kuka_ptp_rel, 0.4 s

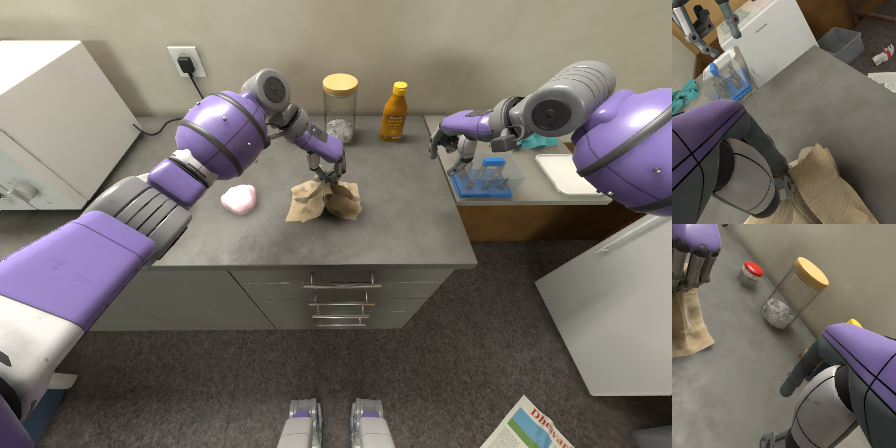R joints 64 61 -53 108 64 -58 12, 503 -227 1063, 10 0 -100, 87 49 9, 23, tips 15 20 124, 15 74 125, 6 43 74, -10 40 66. L joints 67 16 -46 65 78 -83 -60, 518 21 992, 0 -1 -100, 5 100 -1, 0, tips 16 -49 120, 17 -59 126, 4 -52 123, -12 -50 121. Torso joints 526. Base. Head 0 54. Camera 92 0 1412, 58 0 -81, 0 -100 0

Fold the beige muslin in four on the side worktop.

L: PTP_REL {A1 2.36, A2 0.84, A3 1.18, A4 3.08, A5 0.97, A6 -3.28, A7 3.52}
